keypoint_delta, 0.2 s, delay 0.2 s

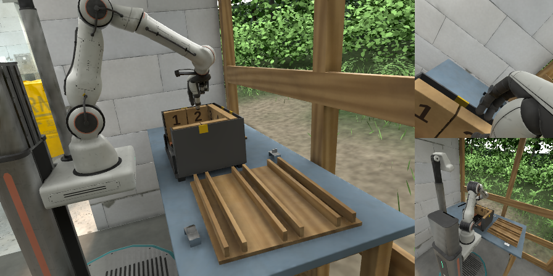R -83 243 1256, -5 97 23, -24 -23 94, 34, tips 20 39 177, 34 95 178, 9 95 178, -14 60 80, -31 59 72. Base. Camera 475, -4 32 95, 99 11 0

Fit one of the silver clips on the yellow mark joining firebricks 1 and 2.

R524470543495501489514502501t500499500i500501500m500500500r500498508l501497509
